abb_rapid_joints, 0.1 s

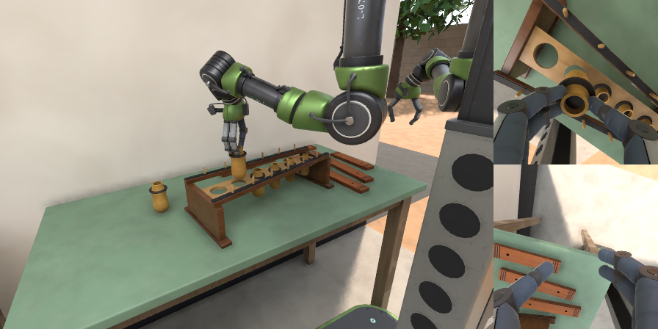R joints 46 -6 114 37 -90 117, 378 -437 208, 0 0 -100, -93 -38 0, 55, tips 0 -36 145, 12 35 147, -12 36 147. L joints 31 -10 120 41 -101 110, 387 321 224, -1 -1 -100, 63 -78 0, 24, tips 0 21 145, 12 -20 146, -12 -20 146. Torso joints 797. Base. Camera -305 623 475, 84 -40 -38, -45 -89 -4
T_ROB_R: MoveAbsJ [46.4,-6.1,114.1,36.7,-90.5,117.5], vmax, fine, tool0;
T_ROB_R: g_MoveTo 55.1;
T_ROB_R: Set_thumb [0.0,-36.5,145.3];
T_ROB_R: Set_index [11.5,35.4,146.7];
T_ROB_R: Set_middle [-11.5,36.1,147.0];
T_ROB_L: MoveAbsJ [30.8,-10.0,120.5,40.5,-100.8,109.6], vmax, fine, tool0;
T_ROB_L: g_MoveTo 24.0;
T_ROB_L: Set_thumb [0.0,21.4,144.7];
T_ROB_L: Set_index [11.5,-19.7,146.5];
T_ROB_L: Set_middle [-11.5,-19.9,146.3];
Set_torso [796.8];
Set_base [0.0,0.0,0.0];

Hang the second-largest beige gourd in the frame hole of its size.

T_ROB_R: g_MoveTo 55.9;
T_ROB_R: Set_thumb [0.0,-36.7,145.3];
T_ROB_R: Set_index [11.5,36.3,146.6];
T_ROB_R: Set_middle [-11.5,36.4,147.1];
T_ROB_L: MoveAbsJ [30.7,-10.4,119.5,40.1,-99.4,108.5], vmax, fine, tool0;
T_ROB_L: g_MoveTo 9.4;
T_ROB_L: Set_thumb [0.0,7.2,139.7];
T_ROB_L: Set_index [11.5,-6.3,141.9];
T_ROB_L: Set_middle [-11.5,-6.1,141.5];
